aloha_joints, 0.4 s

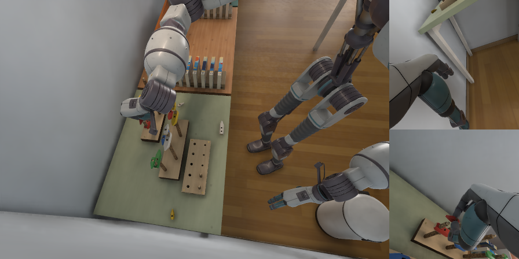R joints 86 23 -84 92 30 -104 86, 766 -61 968, -4 -26 -96, 89 -46 9, 2, tips 24 41 133, 27 71 135, 9 55 79. L joints -32 13 18 121 30 -41 -13, 250 382 653, 0 0 -100, -100 0 0, 119, tips 21 14 152, 30 -130 154, 6 -130 154. Torso joints 531. Base. Camera 622 402 1627, -6 -46 -89, -96 28 -8
[-0.560, 0.220, 0.315, 2.115, 0.525, -0.717, -0.224, 1.00, 0.021, 0.014, 0.152, 0.030, -0.130, 0.154, 0.006, -0.130, 0.154, 1.501, 0.398, -1.465, 1.599, 0.532, -1.822, 1.499, 0.01, 0.024, 0.041, 0.133, 0.027, 0.071, 0.135, 0.009, 0.055, 0.079, 0.531, 0.000, 0.000, 0.000]

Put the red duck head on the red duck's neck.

[-0.561, 0.220, 0.315, 2.114, 0.525, -0.717, -0.225, 1.00, 0.021, 0.013, 0.152, 0.030, -0.130, 0.154, 0.006, -0.130, 0.154, 1.497, 0.396, -1.462, 1.595, 0.534, -1.826, 1.502, 0.00, 0.025, 0.046, 0.131, 0.028, 0.066, 0.133, 0.009, 0.055, 0.079, 0.531, 0.000, 0.000, 0.000]
